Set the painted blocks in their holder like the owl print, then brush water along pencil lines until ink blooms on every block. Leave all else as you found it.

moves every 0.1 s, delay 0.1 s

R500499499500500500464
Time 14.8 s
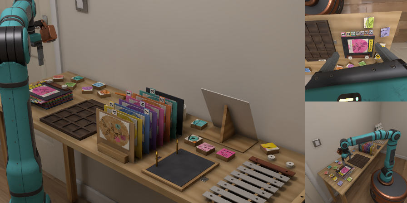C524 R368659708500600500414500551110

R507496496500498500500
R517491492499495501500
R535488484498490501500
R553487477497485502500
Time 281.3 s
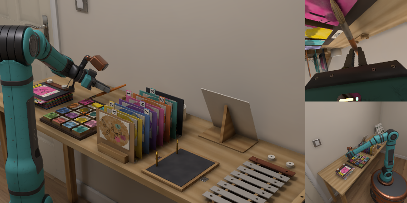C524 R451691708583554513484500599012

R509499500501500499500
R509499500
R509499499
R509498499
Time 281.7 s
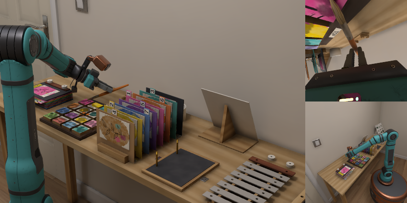C524 R454691708584553513484500599012

R507495499
R504492499
hold
hold
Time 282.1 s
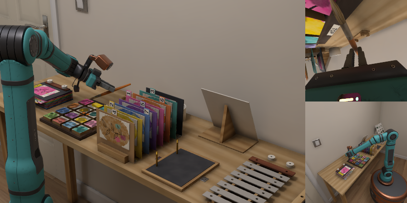C524 R456690708584553513484500599012

hold
hold
R501493501499495501500
R503490503498488502500
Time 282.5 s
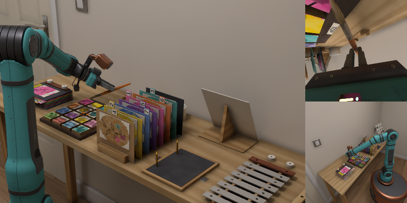C524 R456690708584553513484500599012

R506490507497476504500
R509495510495465505500
R510500511494458505500
R509503511493455505500
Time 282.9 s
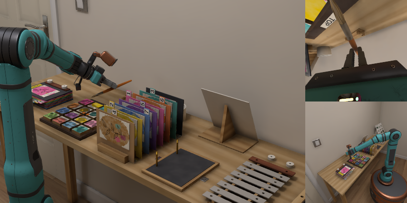C524 R459688711575558532459503591012

R507503509495461503500
R506502507496468502500
R504501504498475501500
R504501503498478500500
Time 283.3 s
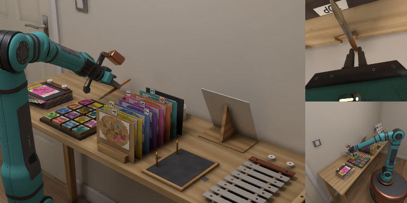C524 R461689714554564555425507566012

R504501503498480500500
R504501503497481500500
R504500503497483499500
R504500502498484499500
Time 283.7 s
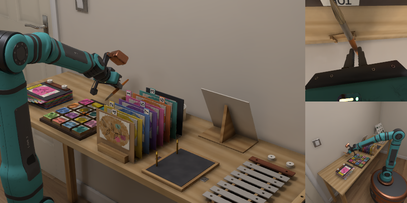C524 R462690715540566564412508547012

R504500502498484499500
R504500501498484499500
R503500502498483499500
R503501502498482499500
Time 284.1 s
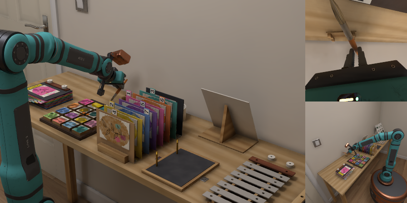C524 R464691716529567568405510531012

R504501502497479499500
R505501502497477498500
R505500503498476498500
R506501503497470497500
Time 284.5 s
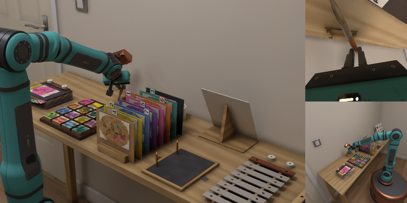C524 R465692717514570570401512508012

R509502503496462496500
R511502503496455494500
R512503502497452493500
R512503500498451493500
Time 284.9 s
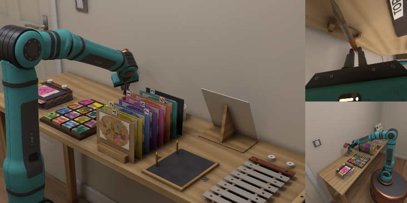C524 R468693718489573568407517467012

R512503498499451492500
R511506497499457493500
R509510497500465494500
R506510497500477496500
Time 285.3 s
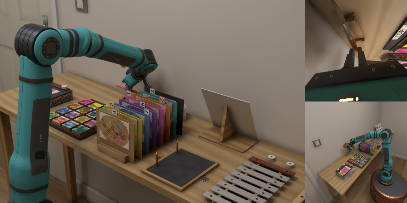C524 R472695718463575554437523426012

R503507498
hold
hold
hold
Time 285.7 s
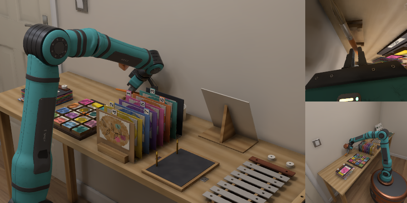C524 R473697717457576548450524417012

R499500500
R499505500
R499510499
R499514499
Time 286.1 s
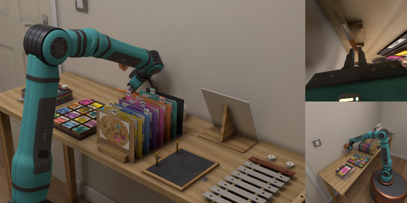C524 R473698718457576548450524417012

R499515499
R499511500
R499505500500500500522
hold
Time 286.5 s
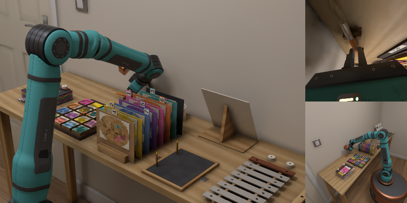C524 R473702718457576548450524417012

hold
hold
R500499499
hold
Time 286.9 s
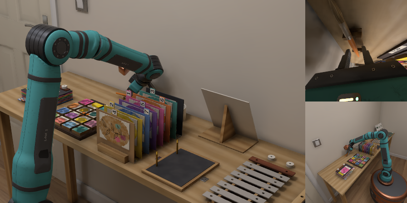C524 R473703718457576548450524417034

hold
R499484500
R499470499
R496461496499499498500
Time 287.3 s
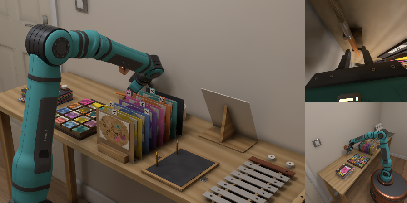C524 R473701718457576548450524417034

R493460491497499496500
R491463486492497491500
R490464483487496486540
R490465482484495483540
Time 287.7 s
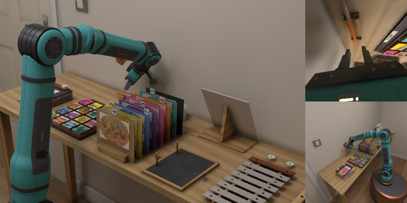C524 R471689715461581544453523415035

R491466482484495483540
R492476485488497487522
R494487489492498492500
R496496493496499496500
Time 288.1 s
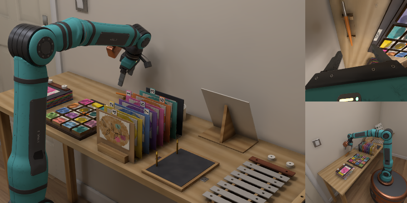C524 R468679710474593528460516410089

R498499496
hold
hold
hold
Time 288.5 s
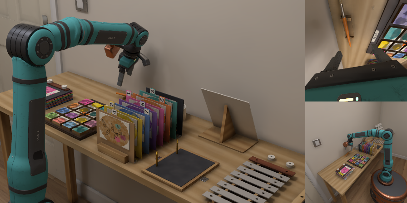C524 R468679708476594526461515409089

hold
hold
hold
hold
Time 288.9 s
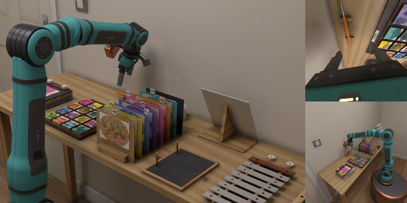C524 R468679708476594526461515409089

hold
hold
hold
hold
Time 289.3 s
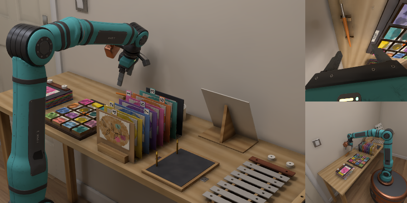C524 R468679708476594526461515409089

hold
hold
hold
hold
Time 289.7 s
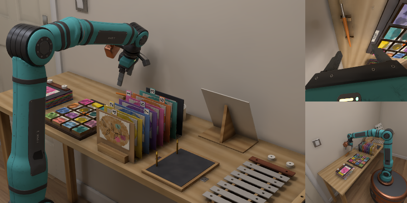C524 R468679708476594526461515409089

hold
hold
hold
hold
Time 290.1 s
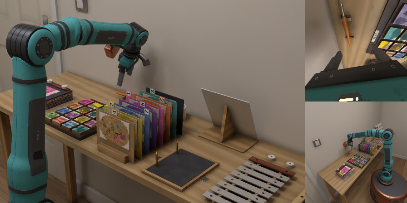C524 R468679708476594526461515409089

done
